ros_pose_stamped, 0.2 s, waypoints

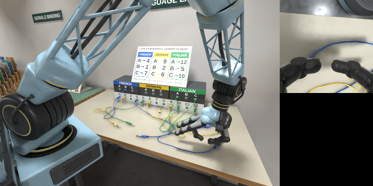R 566 -318 67, -5 15 -99, -36 92 16, 17, tips 0 -21 158, 30 124 157, 0 19 160, -30 125 157. Base. Camera 6 -466 501, 66 66 -36, 70 -72 -2
pose: {position: {x: 0.5660, y: -0.3182, z: 0.0667}, orientation: {x: 0.185, y: -0.980, z: -0.078, w: 0.011}}
gripper: {position: 0.0170}
thumb: {thumb_x: 0.0000, thumb_y: -0.0212, thumb_z: 0.1581}
index: {index_x: 0.0303, index_y: 0.1244, index_z: 0.1570}
middle: {middle_x: 0.0000, middle_y: 0.0190, middle_z: 0.1599}
ring: {ring_x: -0.0303, ring_y: 0.1246, ring_z: 0.1571}
base: {forward: 0.0000, left: 0.0000, turn_left: 0.000}

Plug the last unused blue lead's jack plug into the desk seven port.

pose: {position: {x: 0.5855, y: -0.3309, z: 0.1000}, orientation: {x: 0.092, y: -0.994, z: -0.051, w: -0.025}}
gripper: {position: 0.0166}
thumb: {thumb_x: 0.0000, thumb_y: -0.0206, thumb_z: 0.1578}
index: {index_x: 0.0303, index_y: 0.1244, index_z: 0.1569}
middle: {middle_x: 0.0000, middle_y: 0.0191, middle_z: 0.1598}
ring: {ring_x: -0.0303, ring_y: 0.1248, ring_z: 0.1572}
